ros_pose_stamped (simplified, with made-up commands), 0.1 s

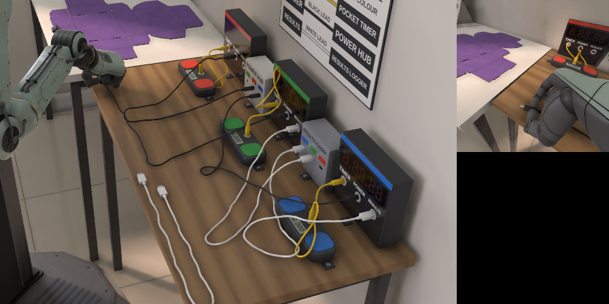R 10 417 794, -37 22 -90, 51 86 0, 0, tips 23 42 128, 25 66 131, 8 53 77, -14 50 68. Base. Camera 1005 -902 1702, -34 75 -57, 90 43 4
pose: {position: {x: 0.0096, y: 0.4167, z: 0.7939}, orientation: {x: -0.261, y: -0.939, z: -0.059, w: 0.216}}
gripper: {position: 0.0000}
thumb: {thumb_x: 0.0227, thumb_y: 0.0418, thumb_z: 0.1280}
index: {index_x: 0.0252, index_y: 0.0665, index_z: 0.1309}
middle: {middle_x: 0.0082, middle_y: 0.0527, middle_z: 0.0768}
ring: {ring_x: -0.0136, ring_y: 0.0504, ring_z: 0.0683}
base: {forward: 0.0000, left: 0.0000, turn_left: 0.000}

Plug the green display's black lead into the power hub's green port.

pose: {position: {x: 0.0147, y: 0.4178, z: 0.8118}, orientation: {x: -0.273, y: -0.936, z: -0.062, w: 0.215}}
gripper: {position: 0.0006}
thumb: {thumb_x: 0.0247, thumb_y: 0.0538, thumb_z: 0.1230}
index: {index_x: 0.0272, index_y: 0.0555, index_z: 0.1239}
middle: {middle_x: 0.0083, middle_y: 0.0527, middle_z: 0.0767}
ring: {ring_x: -0.0136, ring_y: 0.0513, ring_z: 0.0685}
